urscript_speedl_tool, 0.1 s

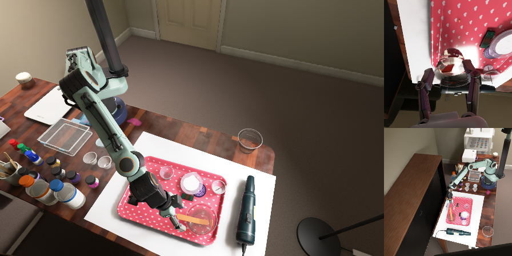R -24 596 152, 36 93 -6, -10 11 99, 50. Camera 696, 1 79 62, 100 -1 0

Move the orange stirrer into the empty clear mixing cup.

speedl(in_tool([-0.003, 0.000, -0.006, 0.00, 0.00, 0.00]), a=5)
rq_move(227)
